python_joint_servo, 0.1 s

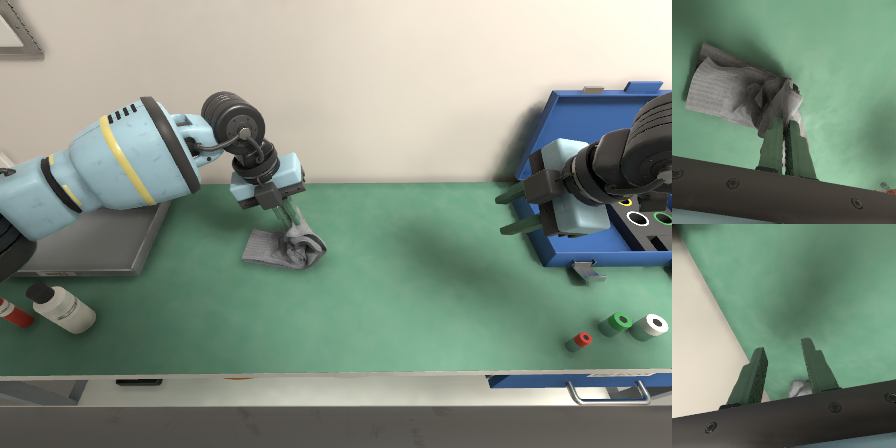R joints 119 67 -105 124 -99 60 -34, 464 -260 1027, 37 25 -90, -92 -1 -38, 38. L joints 91 27 -79 85 -94 79 -118, 528 82 940, -1 -29 -96, 12 -95 28, 5. Torso joints 477. Base. Head 0 50. Camera 140 0 1393, 64 0 -77, 0 -100 0
right.servo_j([2.073, 1.172, -1.831, 2.157, -1.734, 1.048, -0.595])
right.gripper.move(0.038)
left.servo_j([1.582, 0.477, -1.384, 1.478, -1.647, 1.371, -2.062])
left.gripper.move(0.005)
torso.move(0.477)
base.move(0.000, 0.000, 0.000)
head.move(-0.001, 0.879)

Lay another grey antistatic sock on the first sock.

left.servo_j([1.513, 0.580, -1.341, 1.486, -1.587, 1.306, -2.258])
left.gripper.move(0.004)
head.move(0.002, 0.878)
